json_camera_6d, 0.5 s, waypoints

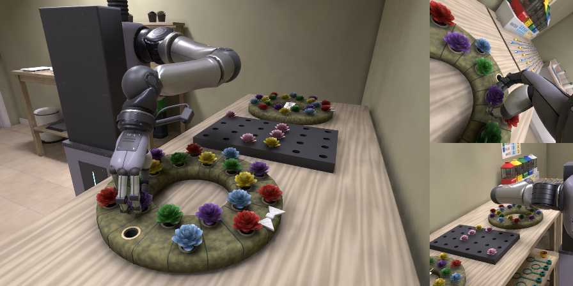R -131 95 448, -1 92 39, -10 39 -92, 45, tips 13 10 104, 21 68 106, 5 67 105, -8 36 48. Base. Camera 1177, 1 -92 -39
{"arm": {"position": [-0.131, 0.095, 0.448], "rotation": [0.995, 0.050, -0.085, -0.098, 0.387, -0.917], "gripper": 0.045, "thumb": [0.013, 0.010, 0.104], "index": [0.021, 0.068, 0.106], "middle": [0.005, 0.067, 0.105], "ring": [-0.008, 0.036, 0.048]}, "base": [0.000, 0.000, 0.000]}

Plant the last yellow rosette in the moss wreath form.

{"arm": {"position": [-0.124, 0.057, 0.439], "rotation": [0.997, 0.041, -0.061, -0.072, 0.390, -0.918], "gripper": 0.059, "thumb": [0.013, 0.003, 0.104], "index": [0.020, 0.075, 0.106], "middle": [0.005, 0.075, 0.105], "ring": [-0.008, 0.034, 0.055]}, "base": [0.000, 0.000, 0.000]}
